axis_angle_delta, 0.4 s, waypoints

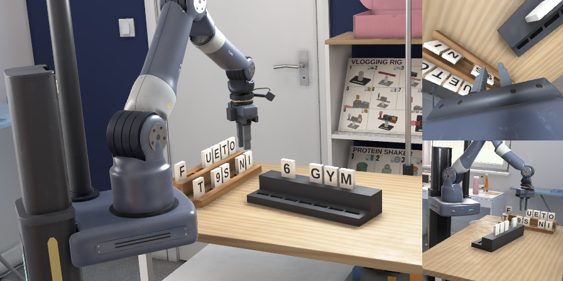R 450 308 948, -1 -1 -100, 3 -100 0, 26. Base. Camera -296 -1511 1472, 32 91 -25, 93 -35 -7

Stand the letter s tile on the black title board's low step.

position: -3.8 5.8 -0.1; rotation: 0.02 0.01 1.00 31.1
base: 0.0 0.0 0.0
